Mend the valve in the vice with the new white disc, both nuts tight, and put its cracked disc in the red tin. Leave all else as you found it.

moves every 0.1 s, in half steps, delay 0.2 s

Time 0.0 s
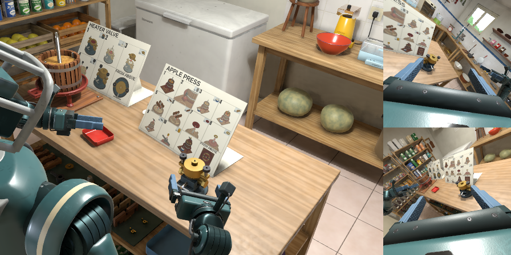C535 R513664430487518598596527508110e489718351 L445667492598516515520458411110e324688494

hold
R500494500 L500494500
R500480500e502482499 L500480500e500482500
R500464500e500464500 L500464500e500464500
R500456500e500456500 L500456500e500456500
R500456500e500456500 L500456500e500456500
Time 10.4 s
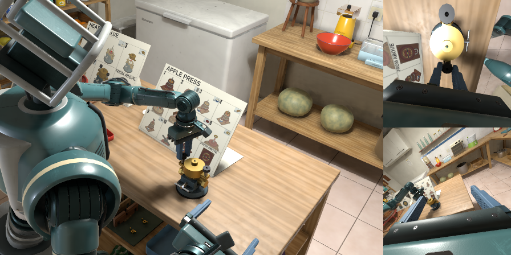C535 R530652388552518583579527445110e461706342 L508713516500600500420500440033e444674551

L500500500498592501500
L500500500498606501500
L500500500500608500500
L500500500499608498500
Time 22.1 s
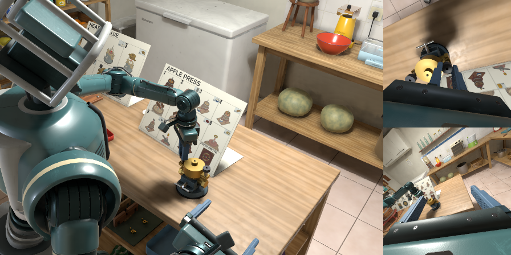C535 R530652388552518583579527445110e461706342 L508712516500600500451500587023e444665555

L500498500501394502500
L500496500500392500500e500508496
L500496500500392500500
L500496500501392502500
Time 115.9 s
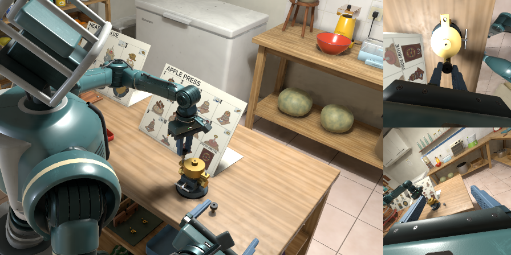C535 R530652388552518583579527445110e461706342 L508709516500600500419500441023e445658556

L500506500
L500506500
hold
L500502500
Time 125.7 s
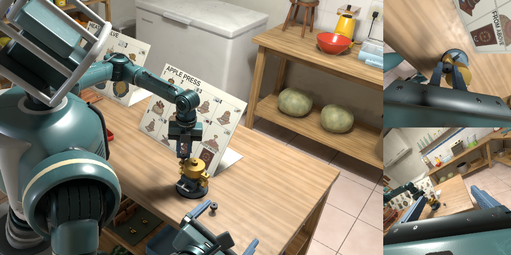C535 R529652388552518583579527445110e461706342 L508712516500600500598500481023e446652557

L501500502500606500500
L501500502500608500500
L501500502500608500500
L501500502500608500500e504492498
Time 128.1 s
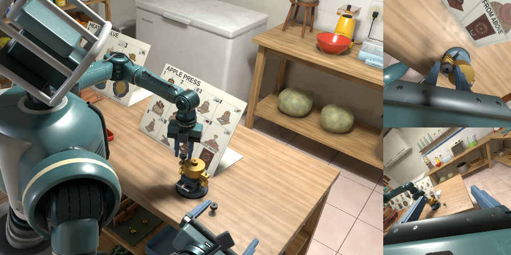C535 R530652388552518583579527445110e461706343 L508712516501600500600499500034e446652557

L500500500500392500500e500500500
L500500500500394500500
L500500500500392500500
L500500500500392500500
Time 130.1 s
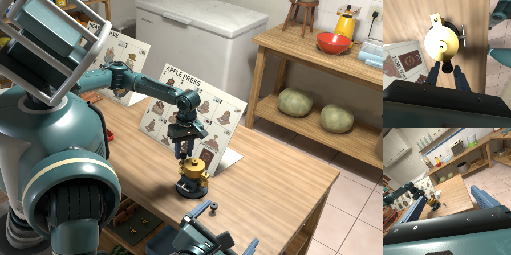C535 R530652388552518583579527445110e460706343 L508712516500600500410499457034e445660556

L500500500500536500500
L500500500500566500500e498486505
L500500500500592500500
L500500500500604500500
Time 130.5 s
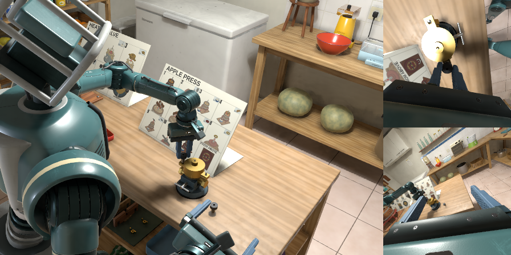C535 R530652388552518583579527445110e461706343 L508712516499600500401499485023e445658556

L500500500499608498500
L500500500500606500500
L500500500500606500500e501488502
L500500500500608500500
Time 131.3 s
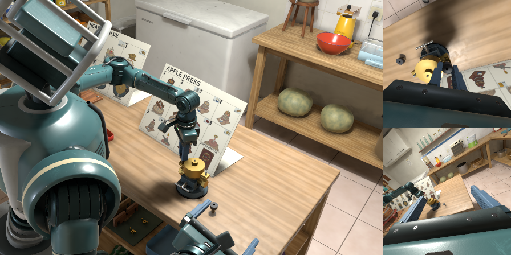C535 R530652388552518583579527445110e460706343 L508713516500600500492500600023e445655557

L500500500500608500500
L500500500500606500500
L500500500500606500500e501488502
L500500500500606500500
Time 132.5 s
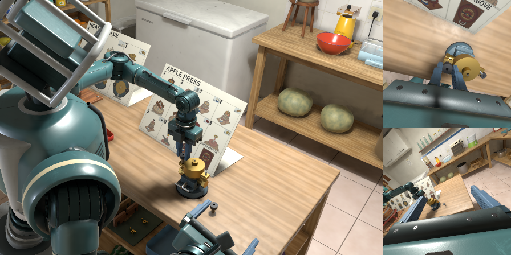C535 R530652388552518583579527445110e461706342 L508713516501600500569500427023e446651558

L501500502501606502500
L501500502500608500500
L501500502500600500500
L501500502500560500500
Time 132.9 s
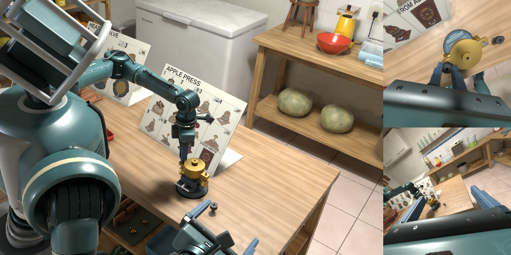C535 R529652388552518583579527445110e460706343 L508713516500600500493500400023e446650557

L501500502500520500500
hold
hold
L500500500500484500511e501490502
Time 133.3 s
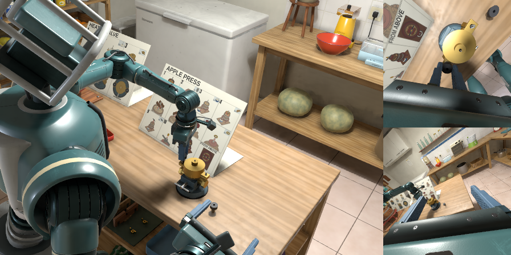C535 R530652388552518583579527445110e460706343 L508713516500600500466500406023e446649557

L500500500500464500500
L500498500500432500500
L500498500500406500500
L500502500500396500500
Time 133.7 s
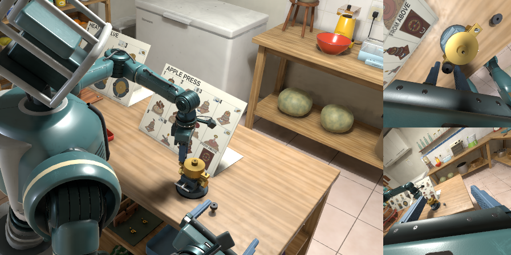C535 R530652388552518583579527445110e461706342 L508713516500600500494500400034e446649558

L500502500500392500500
L499500498500394500500
L499500498500392500500e498498501
L500500500500392500500
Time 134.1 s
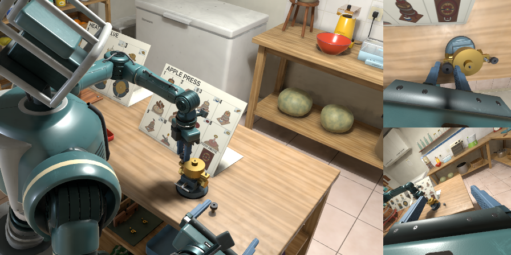C535 R530652388552518583579527445110e461706342 L508713516500600500568500427034e446651558

L500500500500392500500
L500500500500392500500
L500500500500392500500
L500500500500394500500
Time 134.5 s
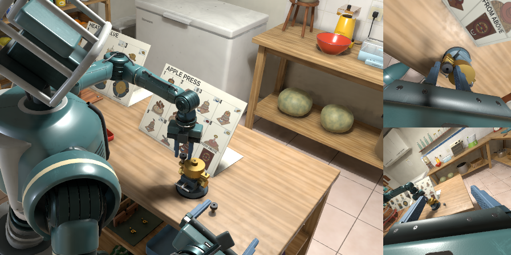C535 R530652388552518583579527445110e461706342 L508713516501600500600499501034e446652557

L500500500500394500500e500500500
L500500500500392500500
L500500500500392500500
L500500500500392500500
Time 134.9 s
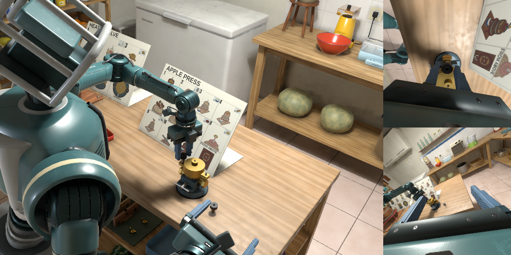C535 R530652388552518583579527445110e461706342 L508713516501600500567499574034e445653557

L500500500500394500500
L500500500500394500500e503506496
L500500500500392500500
L500500500500392500500
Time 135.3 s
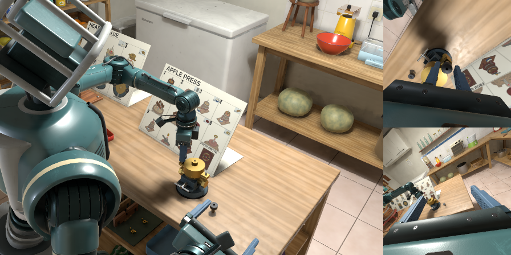C535 R530652388552518583579527445110e461706343 L508713516500600501491499600034e445655557

L500502500500394500500e500504500
L500500500500394500500
L500498500500394500500
L500500500500392500500
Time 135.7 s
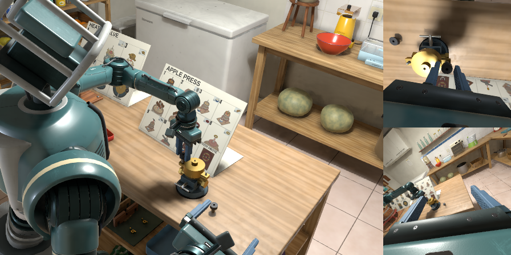C535 R530652388552518583579527445110e461706342 L508713516500600500421500561034e445656557

L500502500500392500500
L500500500500394500500e499506498
L500500500500400500500
L499500498500438500500
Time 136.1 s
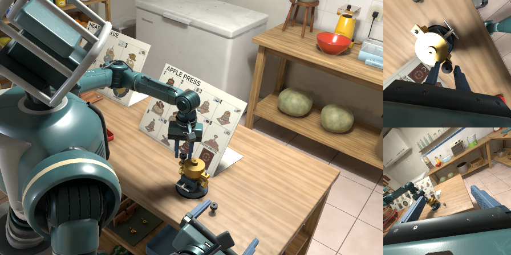C535 R530652388552518583579527445110e461706343 L508713516500600500401500484034e445659556

L500500500500478500500
L500500500
hold
hold
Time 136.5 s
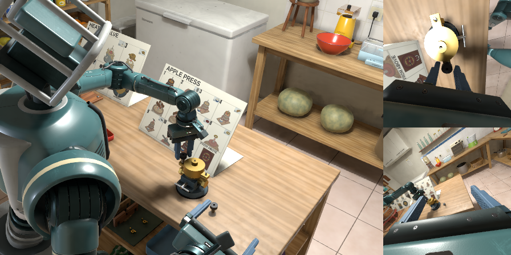C535 R530652388552518583579527445110e460706343 L508713516500600500410500457034e445660556

hold
L500500500500516500466
L500500500500536500500
L500500500500566500500
L500500500500594500500e502484504
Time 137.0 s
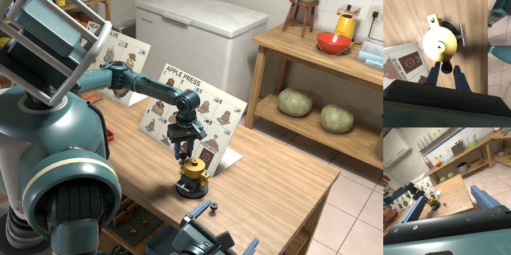C535 R530652388552518583579527445110e460706343 L508713516500600500405500469025e445659556

L500500500500606500500
L500500500500606500500
L500500500500608500500
L500500500500606500500
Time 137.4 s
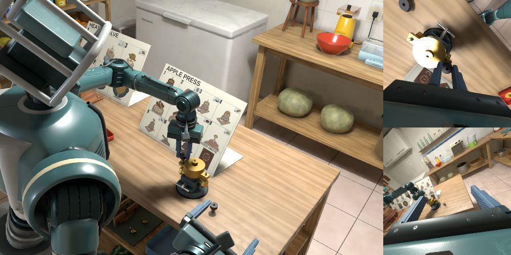C535 R530652388552518583579527445110e461706343 L508713516500600500410500544023e445657557

L500500500500608500500
L500500500498608501500e503488501
L500500500498606501500
L500500500500606500500
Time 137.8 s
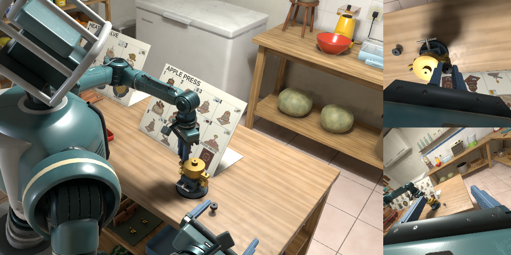C535 R530652388552518583579527445110e461706343 L508713516500600500471500596023e445655557

L500500500500606500500
L500500500500608500500e501488502
L500500500500608500500
L500500500500610500500
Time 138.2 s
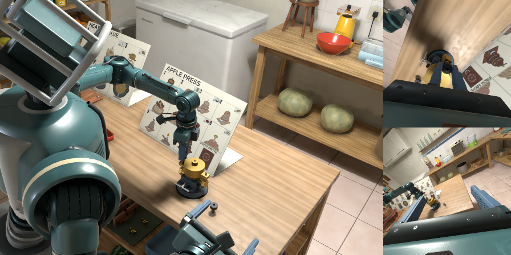C535 R530652388552518583579527445110e460706343 L508713516500600500550500587023e446654557

L500500500500608500500
L500500500500606500500
L500500500500608500500e501488502
L500500500498608501500
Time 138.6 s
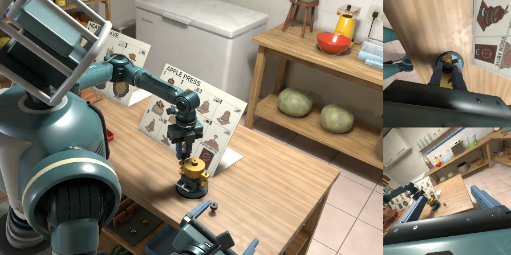C535 R530652388552518583579527445110e460706343 L508713516500600500598500522023e446653557

L500500500498608501500
L500500500500606500500
L500500500500606500500
L500500500500608500500e501486502
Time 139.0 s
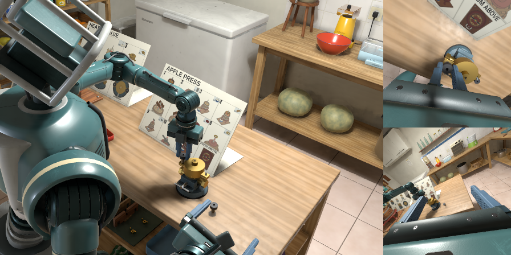C535 R530652388552518583579527445110e461706343 L508713516500600500582500443023e446651557

L500500500500608500500
L500500500500606500500
L500500500500606500500
L500500500500600500500
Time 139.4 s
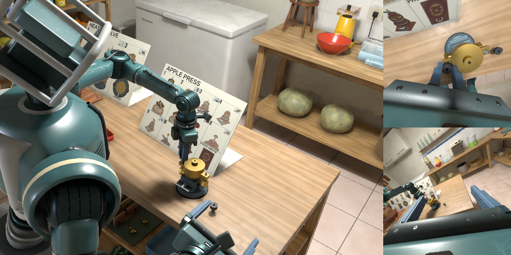C535 R530652388552518583579527445110e461706342 L508713516500600500514500401023e446649557

L500500500500562500500
L500500500500520500500
hold
hold
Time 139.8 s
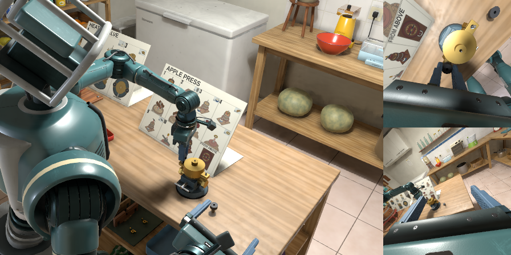C535 R530652388552518583579527445110e461706342 L508713516500600500466500406023e446649557

L500500500500484500511
L500498500500464500500
L500498500500434500500e502496499
L498500501500406500500
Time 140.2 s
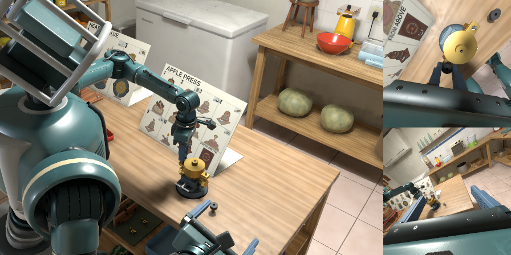C535 R530652388552518583579527445110e461706342 L508713516500600500479500402033e446649557

L500500500500394500500
L500500500500392500500
L500500500500390500500e498502501
L500500500500392500500
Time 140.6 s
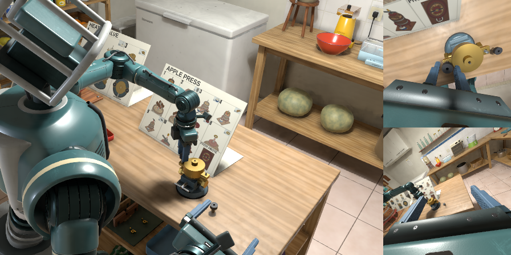C535 R530652388552518583579527445110e460706343 L508713516500600500553500415034e446650557

L500500500500392500500
L500502500500392500500
L501500502500394500500
L500500500500392500500e502500499
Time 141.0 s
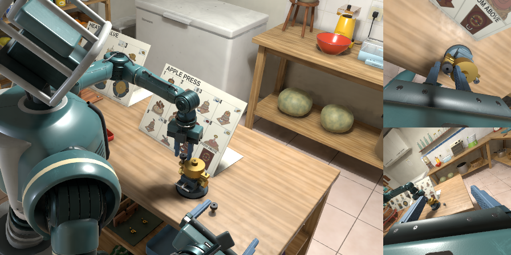C535 R530652388552518583579527445110e461706343 L508713516501600500598499482034e446652557

L500500500501392502500
L500500500501392502500
L500502500500392500500
L500500500500392500500
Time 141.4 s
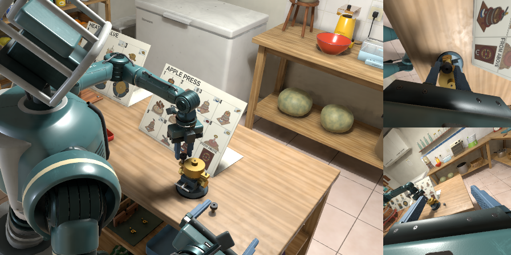C535 R530652388552518583579527445110e461706343 L508713516500600500580500560034e446653557

L500500500500392500500e498500501
L500500500500392500500
L500498500500392500500
L500500500500392500500
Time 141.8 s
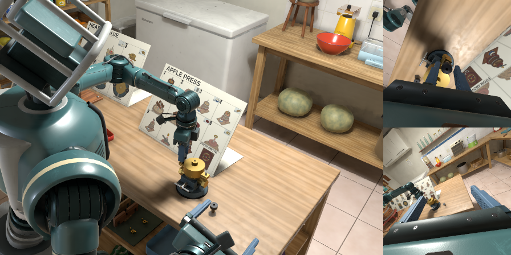C535 R530652388552518583579527445110e461706343 L508713516500600500509500600034e445654557

L500500500500392500500
L499502498500390500500
L500500500500392500500e500502500
L500500500500400500500
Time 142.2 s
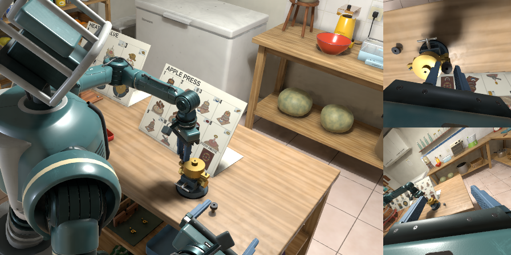C535 R530652388552518583579527445110e461706343 L508713516500600500433500574034e445657557

L500500500500436500500
hold
hold
L500500500500500500500
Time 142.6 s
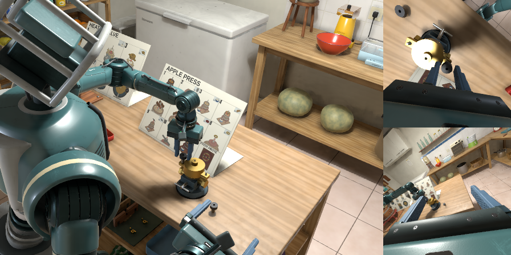C535 R530652388552518583579527445110e461706342 L507713516500600500406500534034e445657557

hold
L500500500500502500466
L500500500500516500500
L500500500500534500500
L500500500500564500500
L500500500500592500500
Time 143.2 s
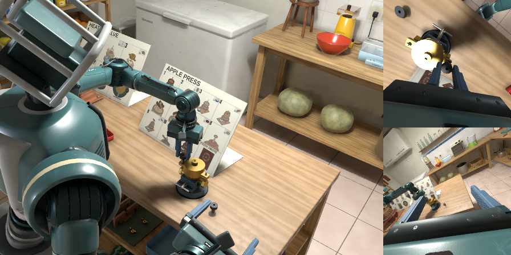C535 R530652388552518583579527445110e461706342 L508713516500600500409500542023e445657557

L500500500500602500500
L500500500500604500500e503486501
L500500500500606500500
L500500500500606500500
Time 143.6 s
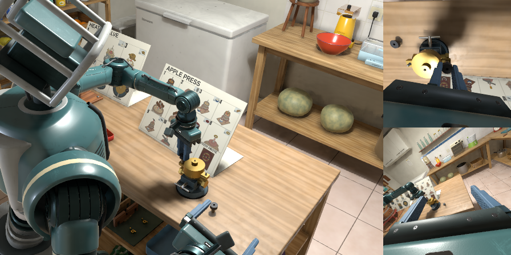C535 R530652388552518583579527445110e461706343 L508713516500600500456500590023e445655557

L500500500500604500500
L500500500500606500500
L500500500500606500500e501488502
L500500500500606500500
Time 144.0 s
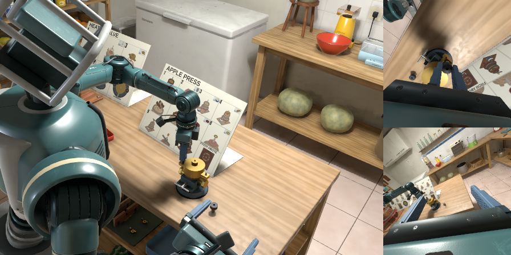C535 R530652388552518583579527445110e460706343 L508713516500600500535500594023e446654557

L500500500500606500500
L500500500500606500500
L500498500500606500500
L500498500500604500500e501488502
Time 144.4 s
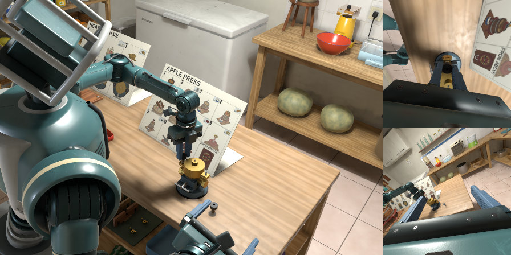C535 R530652388552518583579527445110e460706343 L508713516500600500592500539023e446652557

L500498500500604500500
L500498500500604500500
L500498500498606501500
L500498500498600501500
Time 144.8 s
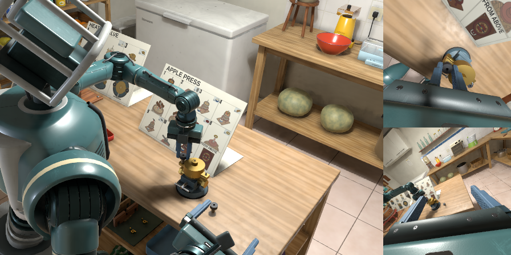C535 R530652388552518583579527445110e461706343 L508713516500600500592500461023e446651557

L500498500500562500500
hold
L500498500500506500500
hold
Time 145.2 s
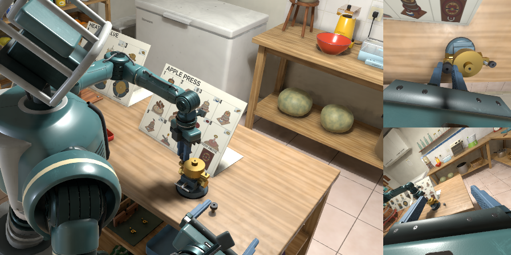C535 R530652388552518583579527445110e461706343 L508713516500600500557500418023e446651557

L500498500500504500517
hold
hold
hold
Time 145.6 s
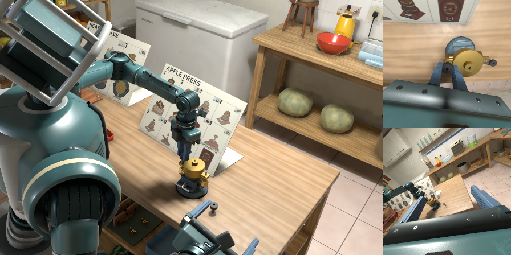C535 R530652388552518583579527445110e461706343 L508713516500600500556500417033e446651557

hold
hold
L498498501
L500484500500494500500e501486502
L504468495500482500500
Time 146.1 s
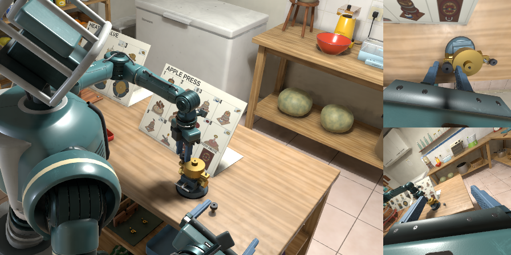C535 R530652388552518583579527445110e461706343 L507713516500600500556500417040e446651557

L518470475500452500500
L534482453500424500500
L543502441500408500500
L548518436500402500500
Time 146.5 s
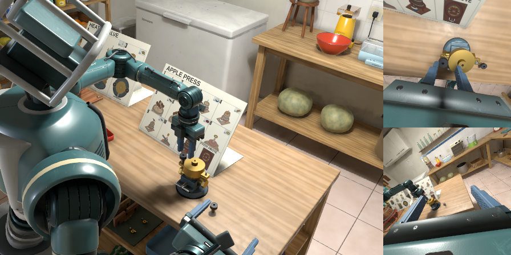C535 R529652388552518583579527445110e461706342 L512707511500600500581500441040e451648554

L548528436500398500500e560518446
L546534437500398500500e554516444
L544540438500398500500
L543542441502400499500
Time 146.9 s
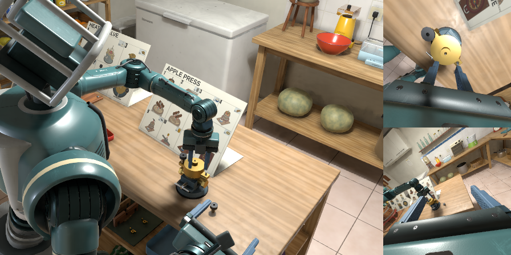C535 R530652388552518583579527445110e461706343 L522713497500600500599500514040e464652543

L543544444502400499500
L540546447499404498500
L529546460499418498500
L518540475500438500500e512518467
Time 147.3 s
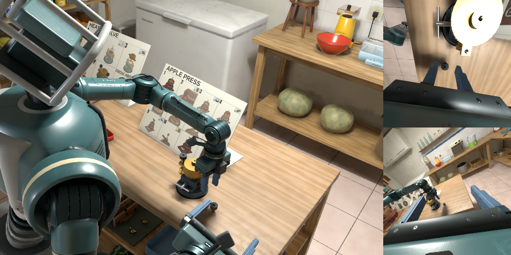C535 R530652388552518583579527445110e460706343 L532723485500600500562500579040e473660529

L510522488499466498500
L504506498501490497500
hold
L500500500500500500500
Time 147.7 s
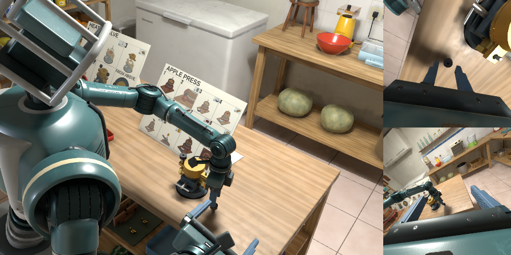C535 R530652388552518583579527445110e460706343 L535728481500600500536500593040e475662524

hold
L500502500500500500496
L499518503
L502536504
L502536504
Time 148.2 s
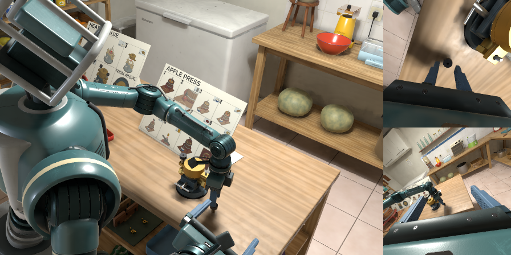C535 R530652388552518583579527445110e460706343 L535730481500600500536500593036e475663524

L500524500
L500512500
hold
hold
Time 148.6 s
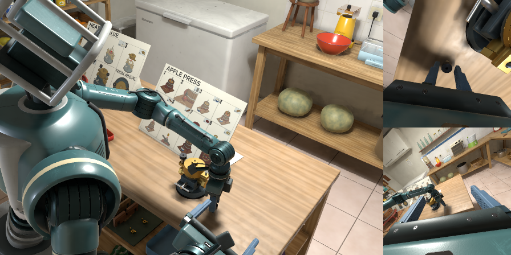C535 R530652388552518583579527445110e460706343 L535736482500600500536500593036e474666523

hold
L500500500500500500464
hold
hold
hold
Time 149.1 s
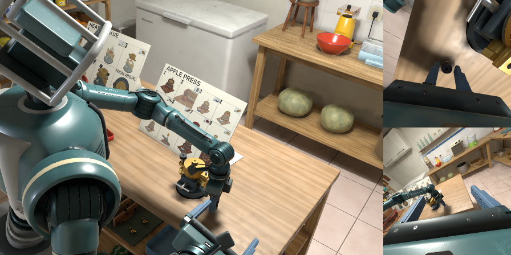C535 R530652388552518583579527445110e460706343 L535736482500600500536500593026e474666523

L500488500500490500500
L498470501500472500500
L498456505500444500500
L496452514498414501500
